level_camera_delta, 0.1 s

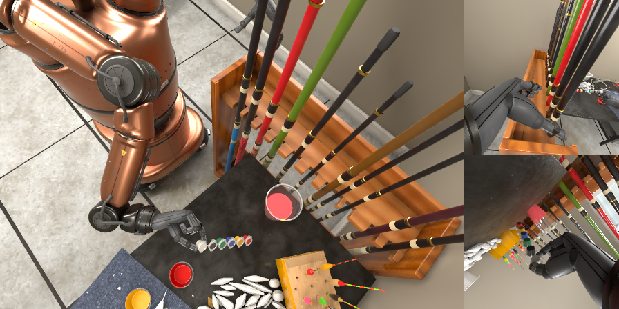R -44 637 35, 68 8 -73, 73 1 68, 6, tips 12 26 104, 13 52 105, 6 38 52, -8 36 47. L 86 478 512, -44 51 -74, -89 -15 42, 81, tips 13 10 103, 18 -89 104, 3 -89 105, -11 -90 102. Camera 748, 5 92 38, 100 -5 0

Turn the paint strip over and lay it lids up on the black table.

R499500501500500500494t503512496i502488496m500500500r500500500 L500500500
